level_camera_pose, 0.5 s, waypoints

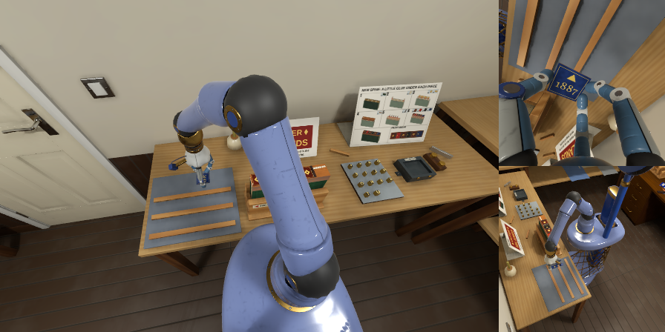R -181 634 429, 0 100 -1, -16 1 99, 39, tips 0 -55 147, 12 7 147, -12 8 146. Base. Head -10 54. Camera 1596, 0 81 59, 100 0 0
R455658357500600499484501599039t500500500i500500500m500500500 B500500500 E500500

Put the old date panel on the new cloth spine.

R493638358500600499485501599025t500503500i499497499m500497500
